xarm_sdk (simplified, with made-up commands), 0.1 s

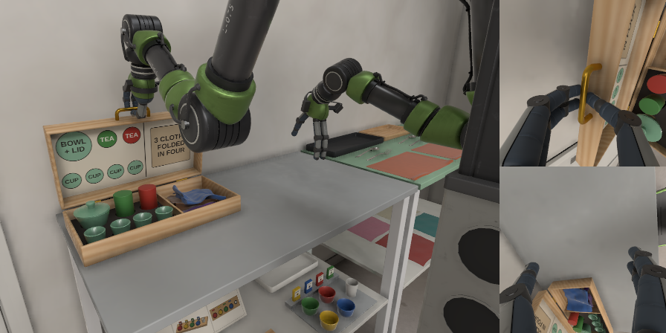R 439 -203 1047, 26 0 -97, -93 26 -25, 126, tips 0 -75 145, 12 74 147, -12 74 147. L 724 210 1162, 80 0 -59, -59 -1 -80, 3, tips 0 11 145, 12 -8 145, -12 -9 146. Base. Camera -186 505 1290, 75 -58 -32, -62 -79 -1
right.set_servo_cartesian([438.7, -203.1, 1047.2, -165.6, 4.0, -104.4])
right.set_gripper_position(850)
right.move_thumb(0.0, -75.0, 145.1)
right.move_index(11.5, 73.8, 146.8)
right.move_middle(-11.5, 74.0, 146.5)
left.set_servo_cartesian([724.3, 210.0, 1162.0, -126.5, -0.2, -89.6])
left.set_gripper_position(18)
left.move_thumb(0.0, 11.3, 145.2)
left.move_index(11.5, -8.3, 145.5)
left.move_middle(-11.5, -8.8, 145.5)
base.move(0.0, 0.0, 0.0)

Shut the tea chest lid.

right.set_servo_cartesian([438.2, -203.2, 1047.4, -165.6, 4.0, -104.4])
right.move_thumb(0.0, -75.0, 145.0)
right.move_index(11.5, 74.4, 146.1)
right.move_middle(-11.5, 73.6, 146.1)
left.set_servo_cartesian([701.5, 208.6, 1158.5, -124.7, 0.1, -89.7])
left.set_gripper_position(0)
left.move_thumb(0.0, -4.2, 137.6)
left.move_index(11.5, 0.9, 141.5)
left.move_middle(-11.5, -0.8, 142.4)
